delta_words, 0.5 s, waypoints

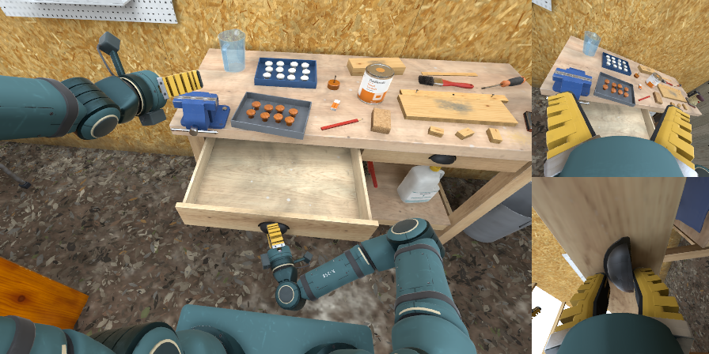R 21 732 354, -24 0 97, 1 100 0, 31. L -187 289 473, 38 31 87, 90 -32 -29, 87. Camera 1502, 0 79 62, 100 0 0

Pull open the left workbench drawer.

R left 1 near 11 tipaway 0 close 10 L near 1 open 1
